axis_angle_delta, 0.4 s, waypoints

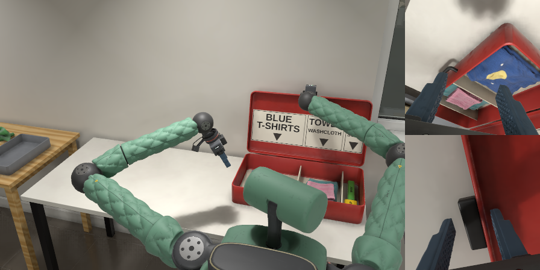R 1118 8 435, 98 2 -19, -19 0 -98, 44. L 629 304 280, 20 -41 -89, 88 47 -2, 59. Base. Camera -812 -110 1146, 84 30 -44, 33 -95 -3

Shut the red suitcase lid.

right position: 1.5 0.0 -0.3
left position: 0.0 0.0 0.0
base: 0.0 0.0 0.0
